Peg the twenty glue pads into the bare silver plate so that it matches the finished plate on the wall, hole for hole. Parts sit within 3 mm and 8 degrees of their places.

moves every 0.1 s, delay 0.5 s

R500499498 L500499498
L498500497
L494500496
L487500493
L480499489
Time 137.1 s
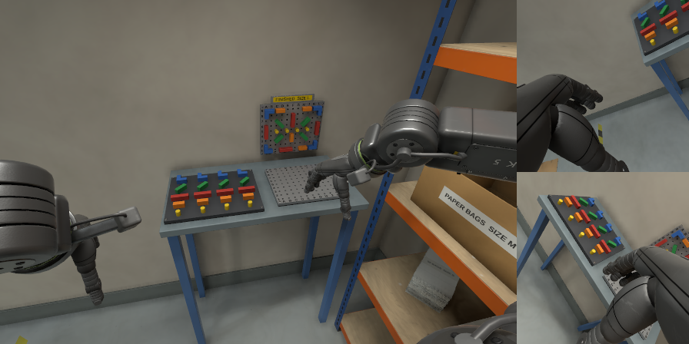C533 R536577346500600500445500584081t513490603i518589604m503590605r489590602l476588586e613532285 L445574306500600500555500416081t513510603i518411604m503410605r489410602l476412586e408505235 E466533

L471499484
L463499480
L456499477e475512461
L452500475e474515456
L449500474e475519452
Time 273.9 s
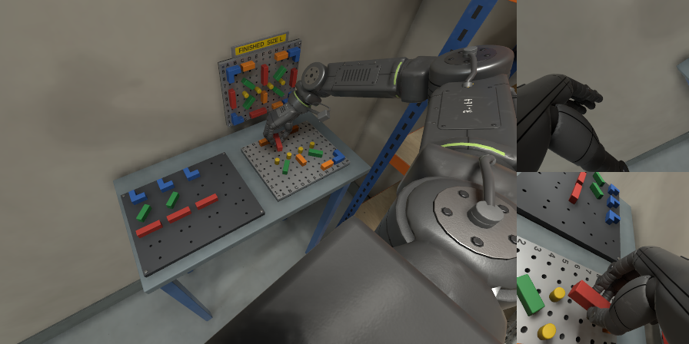C553 R518631380500600500402500478010t512528604i520551605m505551605r491536547l482535543e581556335 L396568279500600500562500421081t513510603i518411604m503410605r489410602l476412586e390519187 E462553

R503509501
Rt500515495
hold
R500499499501500500500
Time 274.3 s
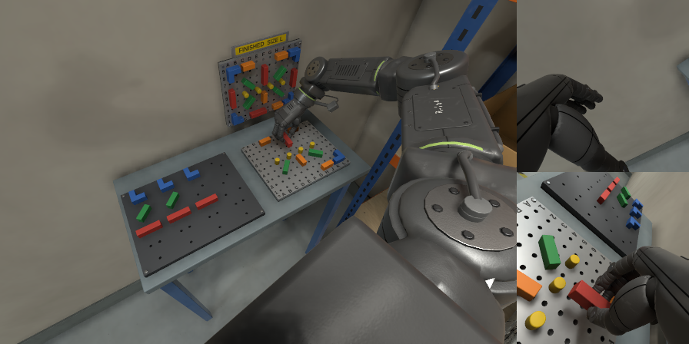C553 R525635387499600500411499455010t512528604i520551605m505551605r491536547l482535543e572560339 L396568279500600500562500421081t513510603i518411604m503410605r489410602l476412586e390519187 E462553

hold
hold
hold
R500499498
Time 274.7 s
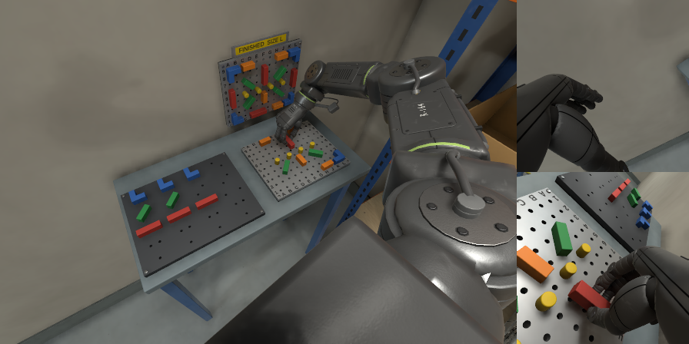C553 R526639388500600499413500450010t512528604i520551605m505551605r491536547l482535543e568563340 L396568279500600500562500421081t513510603i518411604m503410605r489410602l476412586e390519187 E462553

Rt503516494
R500500498500503499500e499496501
R499500498500506499500
R500501498
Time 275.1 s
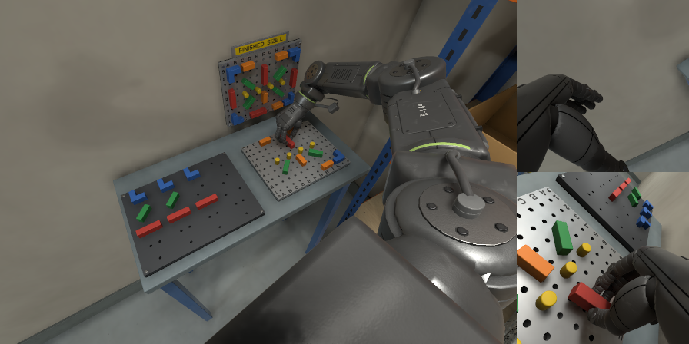C553 R526639388500600500413500450010t511528604i519550605m505551605r491536547l482535543e568563340 L396568279500600500562500421081t513510603i518411604m503410605r489410602l476412586e390519187 E462553

R500501499
R501503499
R500505499
R500507498
R500507498
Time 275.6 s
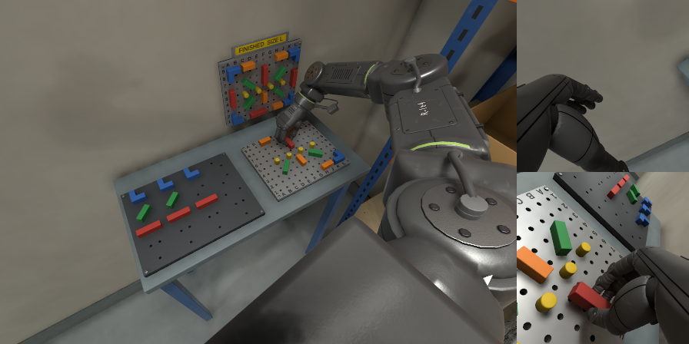C553 R526639388501600500412501453010t511528604i520550605m505551605r491536547l482535543e568562340 L396568279500600500562500421081t513510603i518411604m503410605r489410602l476412586e390519187 E462553

R500506498
R500504499
hold
hold
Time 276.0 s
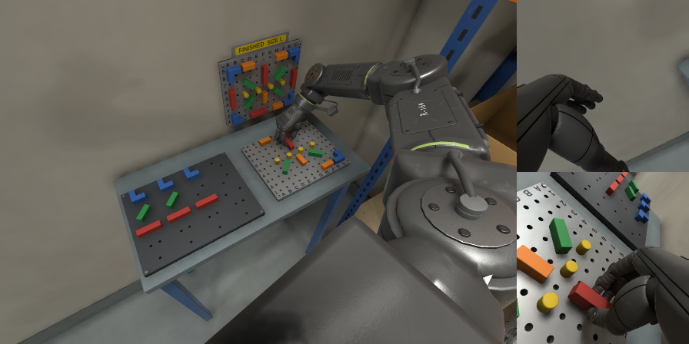C553 R526641388501600500411501455010t511528604i520550605m505551605r491536547l482535543e568562340 L396568279500600500562500421081t513510603i518411604m503410605r489410602l476412586e390519187 E462553

hold
Rt502515495i499493498
Rt501507498i500496499m500496499
R500499499t500499500i500501500m500500501
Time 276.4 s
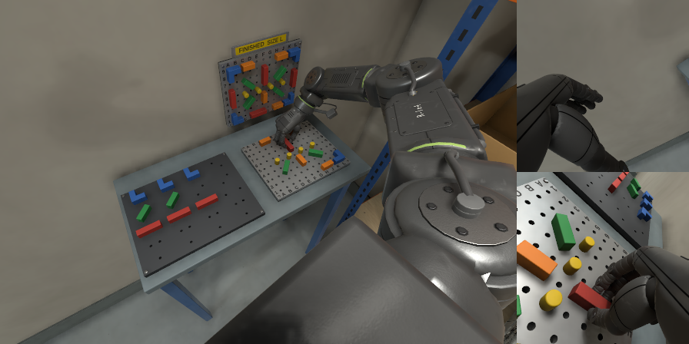C553 R526643388501600500411501455010t511528604i520550605m505551605r491536547l482535543e567564340 L396568279500600500562500421081t513510603i518411604m503410605r489410602l476412586e390519187 E462553

Rm500501500
R501498499t500499500i500502500m500502500
R501495499t500498500i500502500m500503499
R500491498t500497500i500504500m500504500
R500486498t501493500i500507500m500507500r500499503l500499503
R500483498500501500500i500507500
R498483497500504500500t501495500r501497504l501498503
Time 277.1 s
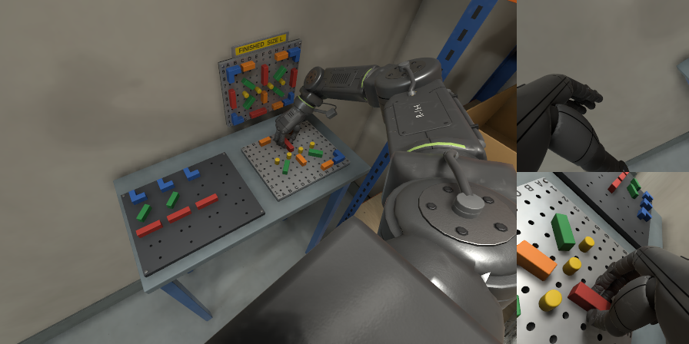C553 R526643388501600500411501455013t511526604i520552605m505552605r491536547l482535543e567564341 L396568279500600500562500421081t513510603i518411604m503410605r489410602l476412586e390519187 E462553

R495485494500508500500r500499505l501499504
R489487488500513500500
R482488482500519500500
R475490475500522500500r500500502l500500501
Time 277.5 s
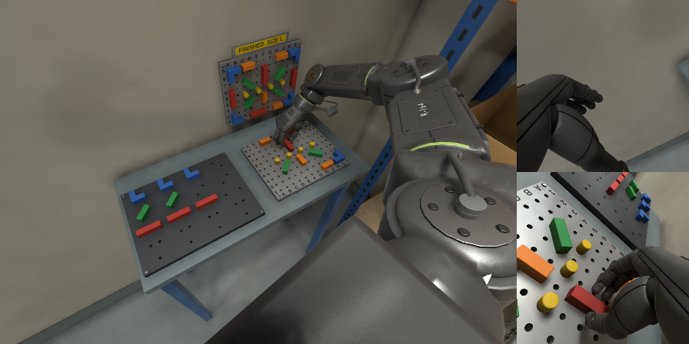C553 R526640388501600500411501455023t512522604i520557605m505558605r491535549l482534544e568563340 L396568279500600500562500421081t513510603i518411604m503410605r489410602l476412586e390519187 E462553

R469491470500524500500l500500501
R467494467500524501500e518489491
R465496466500525501500
R465498466500525501500
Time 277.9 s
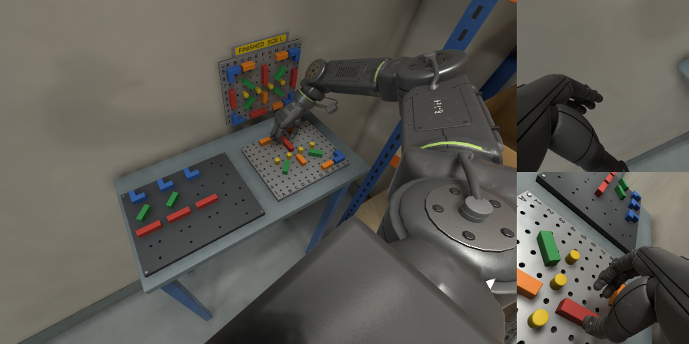C553 R524636386501600500407501463029t512518604i520560605m505560605r491534554l482533549e573559339 L396568279500600500562500421081t513510603i518411604m503410605r489410602l476412586e390519187 E462553

R465499466500525501500
R465498466500525501500
R465498466500525502500
R465498465500524502500
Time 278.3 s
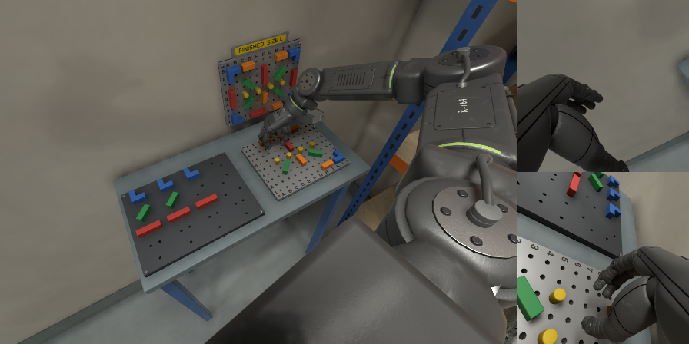C553 R514633377502600500401502489029t512518604i520560605m505560605r492533555l482533550e581556335 L396568279500600500562500421081t513510603i518411604m503410605r489410602l476412586e390519187 E462553

R465499465500524501500
R465499466500525501500
R464498468501525501500
R464498468501526502500
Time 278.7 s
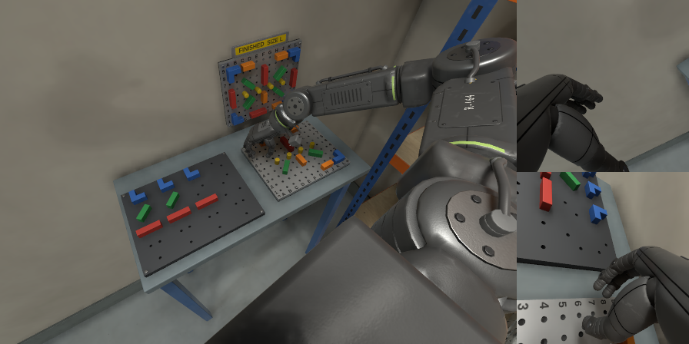C553 R503633367502600500402502517029t512518604i520560605m505560605r492534555l482533550e583553334 L396568279500600500562500421081t513510603i518411604m503410605r489410602l476412586e390519187 E462553

R465498468501526502500
R465499468501526502500
R466501468501525502500e452517514
R467504469500525501500
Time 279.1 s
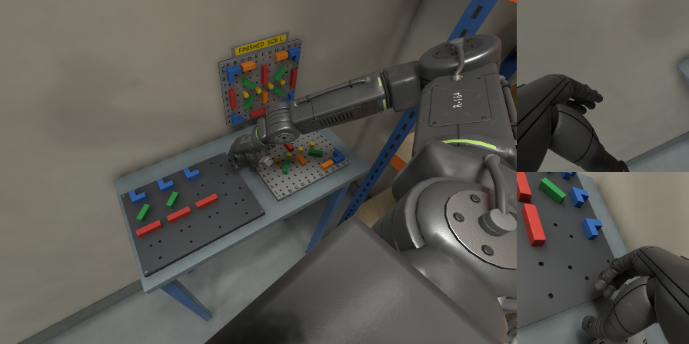C553 R492633356502600499409503542029t512518604i520560605m505560605r492534555l482533550e579553336 L396568279500600500562500421081t513510603i518411604m503410605r489410602l476412586e390519187 E462553

R471506472500524501500
R477507477500520500500
R484508483501516500500
R490508489501510500500
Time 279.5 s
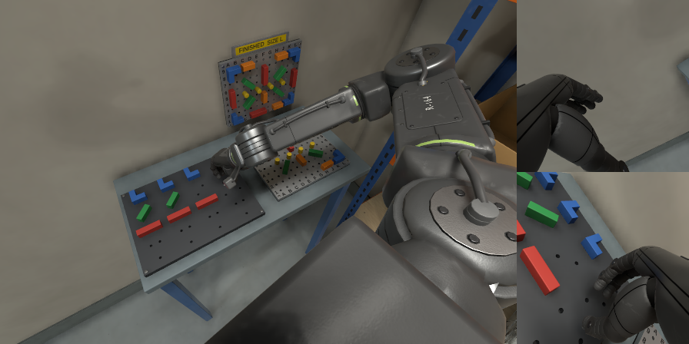C553 R480633346501600500425501566029t512518604i520560605m505560605r492534555l482533550e569558341 L396568279500600500562500421081t513510603i518411604m503410605r489410602l476412586e390519187 E462553

R495507494
R499505497500502500500
R500502498
hold
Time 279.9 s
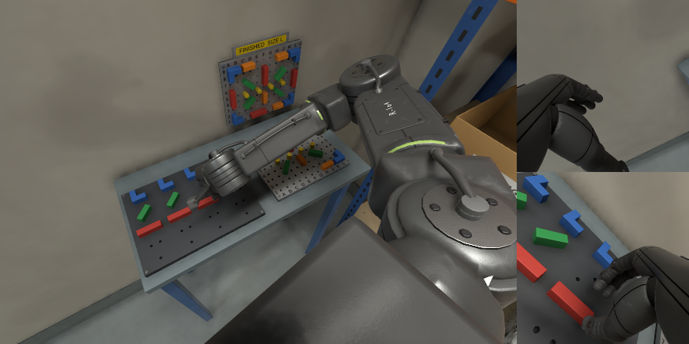C553 R471635338500600500444500583029t512518604i520560605m505560605r492534555l482533550e553565344 L396568279500600500562500421081t513510603i518411604m503410605r489410602l476412586e391519187 E462553

hold
hold
R501506500t500504500i500496500m500496500
R500511501
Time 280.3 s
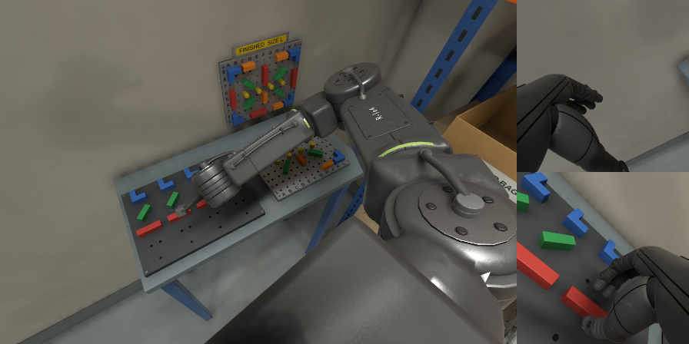C553 R469638336500600500450500586029t512518604i520560605m505560605r492534555l482533550e547568344 L396568279500600500562500421081t513510603i518411604m503410605r489410602l476412586e390519187 E462553

R500514501i500496500m500496500
R501513500t500503500i500496500m500495500
Rt500503500i500496500
R501504499t500503500i500496500m500496500
Rt500503500i500496500m500495500
Rt500503500i500496500
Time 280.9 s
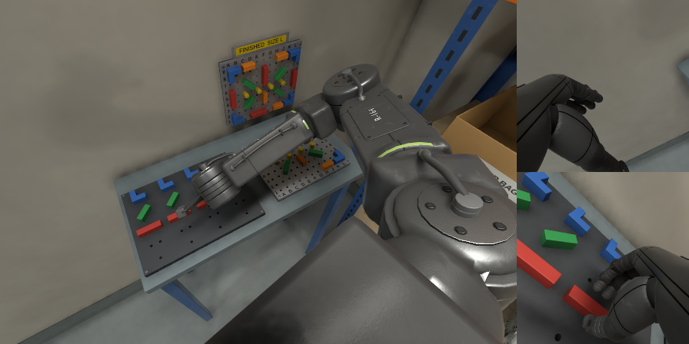C553 R469639336500600500450500586024t512521604i520558605m505558605r492534555l482533550e547569344 L396568279500600500562500421081t513510603i518411604m503410605r489410602l476412586e390519187 E462553

Rt500503500i500495500m500498500
Rt500502500i500501500m500501500
Rt501505499i499497499m500496499
Rt501512496i499494497m500493497r500500498l501500498
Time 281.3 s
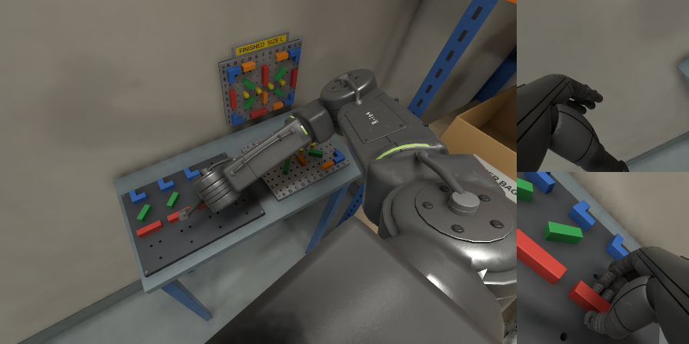C553 R469643336500600500450500586017t512524604i520554605m505553605r492533555l482533550e546571344 L396568279500600500562500421081t513510603i518411604m503410605r489410602l476412586e390519187 E462553

R501498499t502516494i498490496m500490495e497497501
R501495500i499491497r500500497
R501491499t502516494m499490496l501500498
R501486500500501500500m499491496r500500498
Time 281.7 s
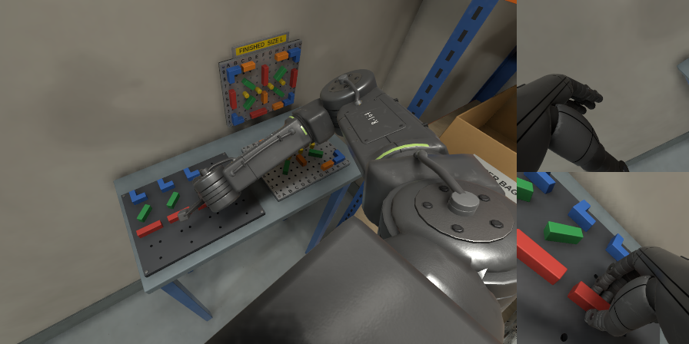C553 R469643336500600500450500586013t512526604i520551606m505551606r492534555l482533550e546571343 L396568279500600500562500421081t513510603i518411604m503410605r489410602l476412586e390519187 E462553

R503482501500504500500r500500498l500500498
R507479503500508500500i498491497m500491496r500500498l500500498e501486503
R514478508500514500500e500478504
R522478514500519500500r500500498l500500498e503469505
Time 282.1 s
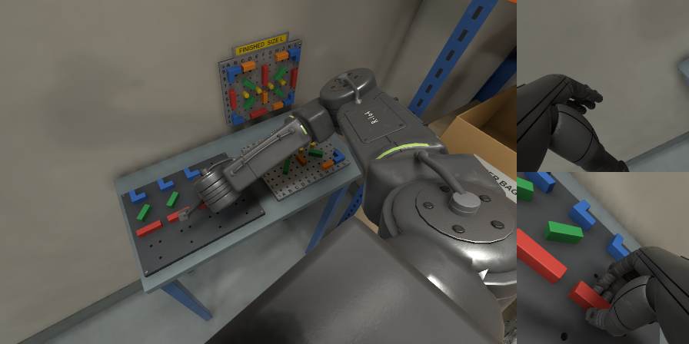C553 R469642336500600500450500586010t513527604i520550605m505550605r492533553l482533548e546570344 L396568279500600500562500421081t513510603i518411604m503410605r489410602l476412586e390519187 E461553

R533481521500523500500e511465504
R543484528500525500500e519466501
R552490533500526500500t501516494r500501498l500501499e531472498
R557494536500526500500e537481494
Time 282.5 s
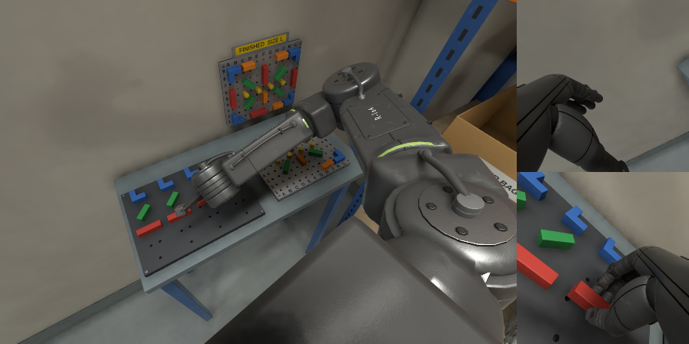C553 R470637336500600500453500588010t513527604i520550605m505550605r492533551l482533546e547567344 L396568279500600500562500421081t513510603i518411604m503410605r489410602l476412586e390519187 E462553

R559498537500526500500e543490491
R560499538500526499500e543493489
R560500538500526499500
R559499538501526499500
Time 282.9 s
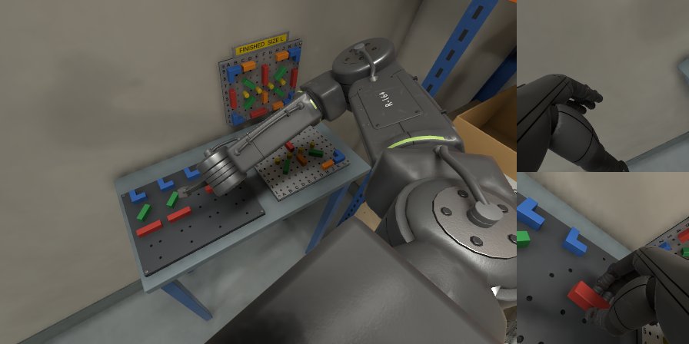C553 R477632341500600500470500596010t513527604i519550605m505550605r492533549l482533544e550557346 L396568279500600500562500421081t513510603i518411604m503410605r489410602l476412586e391519187 E462553

R560500538501526499500
R559500538501526500500
R559500538500526500500
R559499537500526500500e525500486
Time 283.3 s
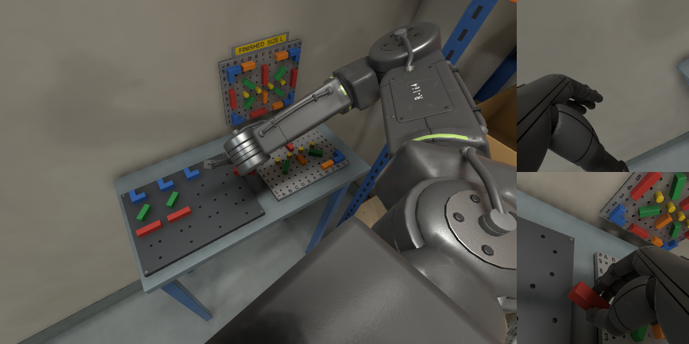C553 R496630354499600499503501600010t513527604i519550605m505550605r492534548l482534543e563552343 L396568279500600500562500421081t513510603i518411604m503410605r489410602l476412586e390519187 E462553

R559499537500525499500e520498488
R559499537501525499500e516498490
R557501536501525499500
R554504534501526500500
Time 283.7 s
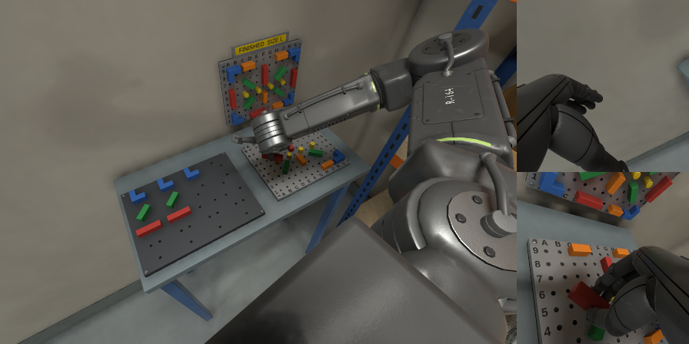C553 R515630366500600500531500595010t513527604i519550605m505550605r492534548l482534543e576552338 L396568279500600500562500421081t513510603i518411604m503410605r489410602l476412586e390519187 E462553

R546508529501526500500
R538512524501525500500
R527515518500521499500
R519516512500516499500
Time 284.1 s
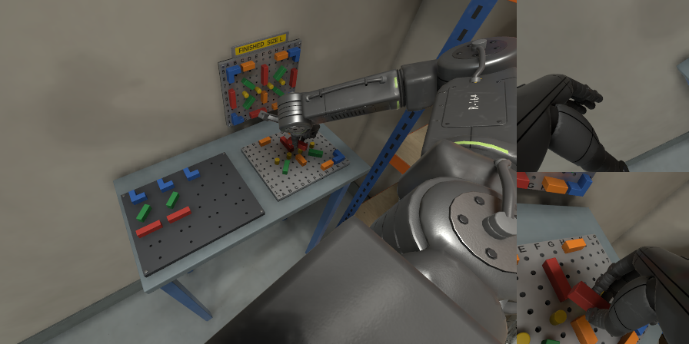C553 R532630377500600499554501584010t513527604i519550605m505550605r492534548l482534543e584552333 L396568279500600500562500421081t513510603i518411604m503410605r489410602l476412586e390519187 E462553

R511516507500510499500
R507513503
R503509501
R502504499
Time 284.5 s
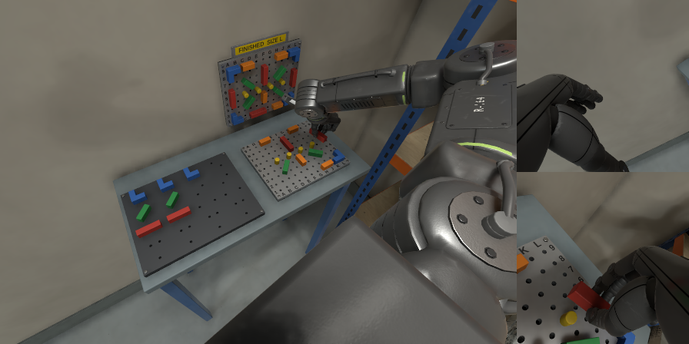C553 R550632389499600500578501563010t513527604i519550605m505550605r492534548l482534543e585553332 L396568279500600500562500421081t513510603i518411604m503410605r489410602l476412586e390519187 E462553

hold
hold
hold
hold
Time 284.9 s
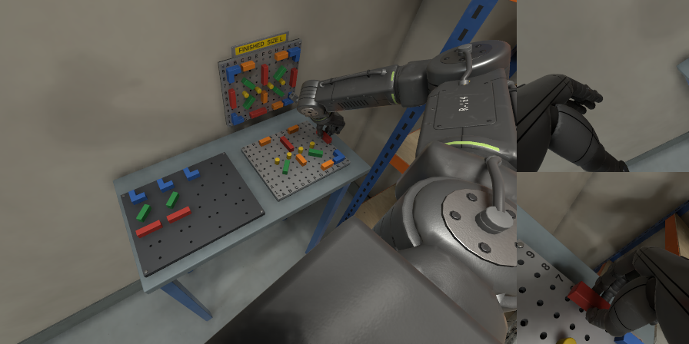C553 R555638392500600499586500551010t513527604i519550605m505550605r492534548l482534543e581554335 L396568279500600500562500421081t513510603i518411604m503410605r489410602l476412586e390519187 E462553

hold
R499498499
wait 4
R500501499501500500500
R499502499502500500500
